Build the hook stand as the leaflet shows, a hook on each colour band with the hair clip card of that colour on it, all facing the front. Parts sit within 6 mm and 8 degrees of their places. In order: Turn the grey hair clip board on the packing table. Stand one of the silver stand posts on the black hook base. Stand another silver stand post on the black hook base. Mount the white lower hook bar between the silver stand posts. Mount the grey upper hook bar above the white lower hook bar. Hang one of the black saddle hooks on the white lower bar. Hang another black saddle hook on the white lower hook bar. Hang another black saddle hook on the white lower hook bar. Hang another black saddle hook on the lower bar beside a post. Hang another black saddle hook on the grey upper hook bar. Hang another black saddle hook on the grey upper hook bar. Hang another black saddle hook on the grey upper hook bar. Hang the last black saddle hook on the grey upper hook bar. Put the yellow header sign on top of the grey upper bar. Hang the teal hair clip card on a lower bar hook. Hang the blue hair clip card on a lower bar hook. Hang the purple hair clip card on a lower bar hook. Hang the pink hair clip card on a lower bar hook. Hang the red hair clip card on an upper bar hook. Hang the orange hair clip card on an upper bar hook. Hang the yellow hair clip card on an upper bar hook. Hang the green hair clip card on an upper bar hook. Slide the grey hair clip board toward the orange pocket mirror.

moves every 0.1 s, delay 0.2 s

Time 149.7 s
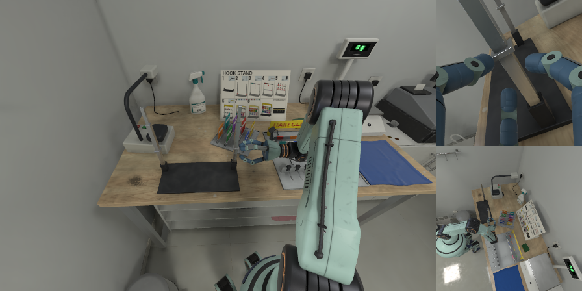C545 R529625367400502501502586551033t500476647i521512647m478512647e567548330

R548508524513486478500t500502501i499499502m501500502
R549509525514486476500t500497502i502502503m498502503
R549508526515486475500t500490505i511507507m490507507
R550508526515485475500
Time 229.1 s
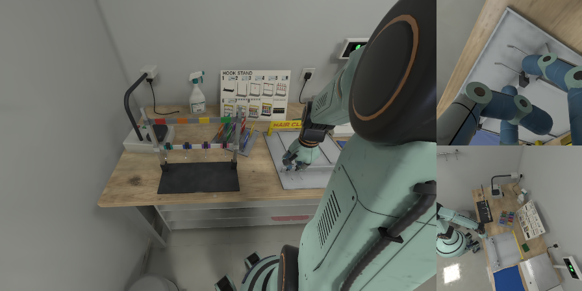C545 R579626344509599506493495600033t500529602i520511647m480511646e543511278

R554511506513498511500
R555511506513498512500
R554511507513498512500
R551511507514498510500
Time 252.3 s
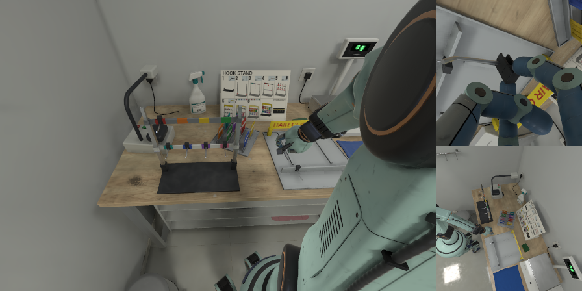C545 R566614364493588547496453588024t500529602i513505647m485507649e539509269

R470460510497499502500
R470459510497499502500
R469459510497498502500
R469458510497498502500
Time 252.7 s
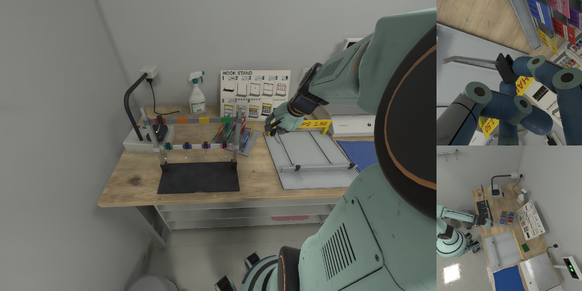C545 R551594368491590542495457590024t500529602i513505647m485507649e537509261

R469459510497498502500
R469461510498499502500
R468463509498499502500
R466469506
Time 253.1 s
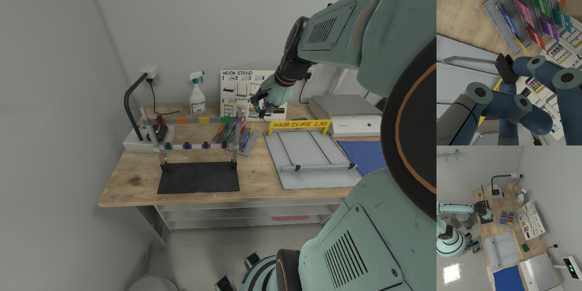C545 R538577372488592538494461592024t500529602i513505647m485507649e538509262

R463476503499499501500
R460485499500500500500
R458493496501501500500
R455501492502501499500
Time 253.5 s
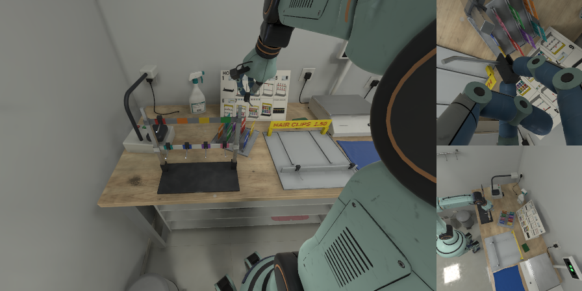C545 R523564375487593536493463593024t500529602i513505647m485507649e539509265

R453508489503501498500
R452512487503502498500
R450513487503502498500
R451513487504502498500
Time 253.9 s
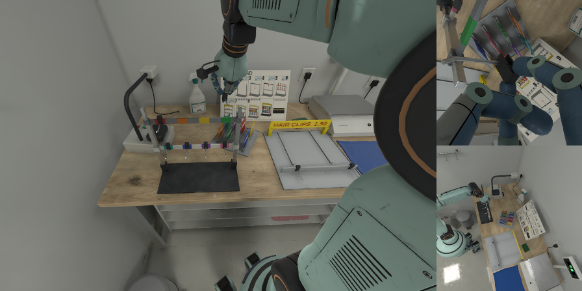C545 R501564371491592539494461592024t500529602i513505647m485507649e540509266

R452513487503502499500
R456512488503502499500
R463510491503502499500
R475507493
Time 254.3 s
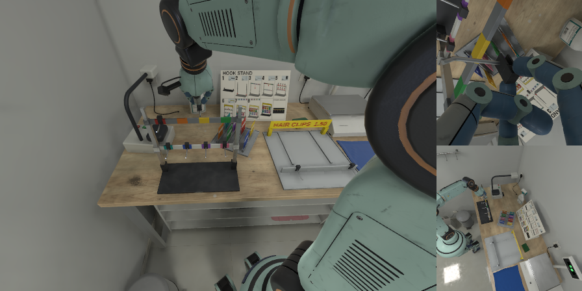C545 R482569365496590543495457590024t500529602i513505647m485507649e538509269

R486504496500500500500
R494502498500500500500
hold
R500500500
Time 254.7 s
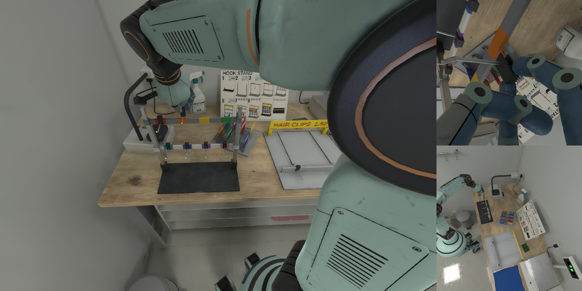C545 R470573362498589546496454589024t500529602i513505647m485507649e534511273

hold
hold
R500500500
R499501500501501500500
R499502500501502500500
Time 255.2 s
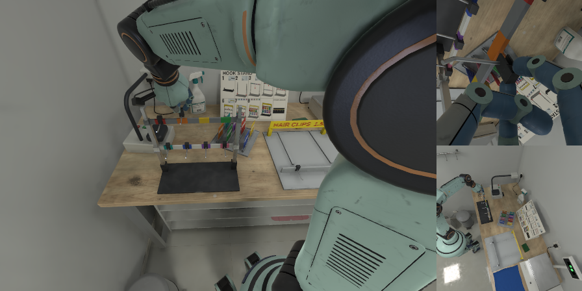C545 R469573362498589546496454589024t500529602i513505647m485507649e534511273

R498503500501503500500
R498506500501503500500
R499509500501502500500
R499511499
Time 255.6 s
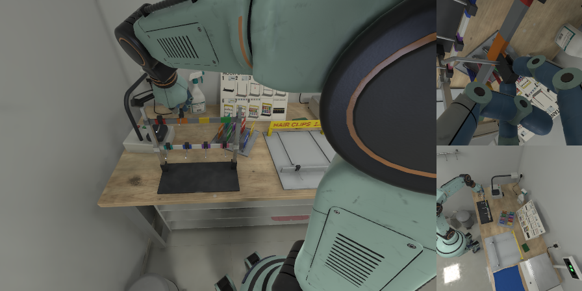C545 R469574362499588547499453588024t500529602i513505647m485507649e534511273

R499511499500501500500
R500509500
R500507500
hold
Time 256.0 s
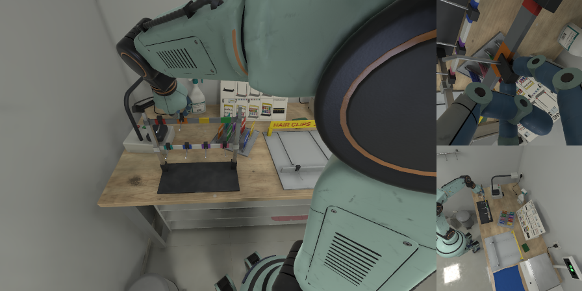C545 R469579362501588548501452588024t500529602i513505647m485507649e533511274

hold
hold
hold
Rt500499499i503502500m496502500
Rm497502500
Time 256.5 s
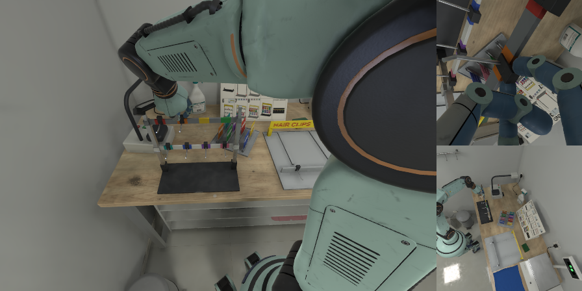C545 R469580362501588548501452588024t500529602i513505647m485507649e533511274

Rt500500501i503502500m497502500
Ri503502500m497502500
Ri502503500m498502500
Ri502503500m498503500
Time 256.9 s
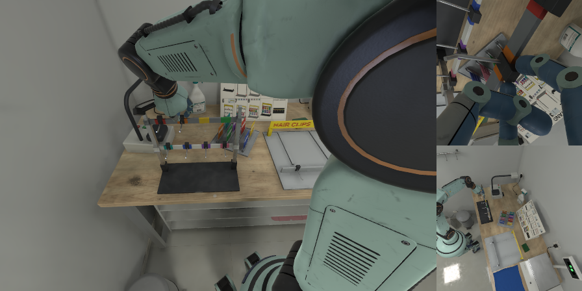C545 R469579362501588548501452588029t500528603i517507647m481509649e533511274

Ri502503499m498502499
hold
Rt500500499
Ri501501500m501500499
Rm501500499
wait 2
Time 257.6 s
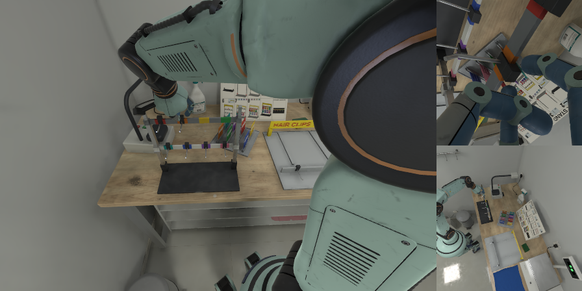C545 R469579362501588548501452588033t500529602i519511646m480511647e533511274

R500497499t500500501
R500493497
R502487495
R506483495499499500500
R518485499496496501500
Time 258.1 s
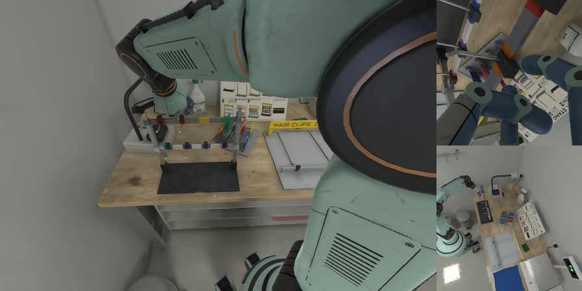C545 R469576361501588548501452588033t500529603i519511646m480511647e534511273

R531490505494494502500
R543496512492492503500
R551500516490490503500
R554500517490489503500
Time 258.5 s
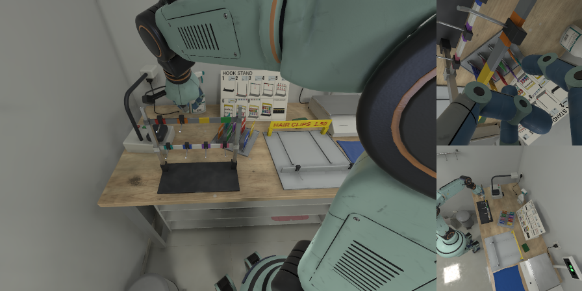C545 R478572362495591542496458591033t500529603i519511646m480511647e538510270

R553500517490489503500
R554501517490489502500
R552503517490490502500
R550506514491491502500
